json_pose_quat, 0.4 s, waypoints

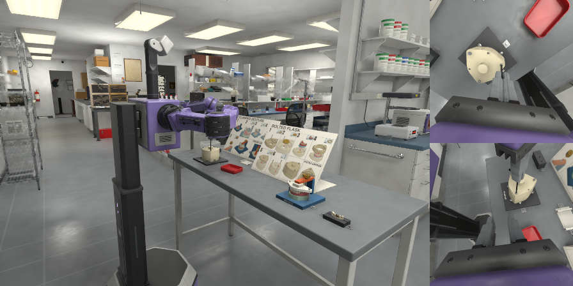R 340 -147 197, 0 70 -71, 100 -1 0, 30. L 406 -8 169, 0 0 -100, -77 -64 0, 4. Base. Camera -401 -1299 471, 53 82 -22, 84 -54 1
{"right": {"position": [0.340, -0.147, 0.197], "rotation": [0.268, -0.656, -0.652, -0.269], "gripper": 0.030}, "left": {"position": [0.406, -0.008, 0.169], "rotation": [0.002, -0.906, 0.423, -0.001], "gripper": 0.004}, "base": [0.000, 0.000, 0.000]}

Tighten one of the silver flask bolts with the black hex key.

{"right": {"rotation": [0.269, -0.656, -0.652, -0.269]}, "left": {"rotation": [0.000, -0.921, 0.390, 0.001], "gripper": 0.000}}
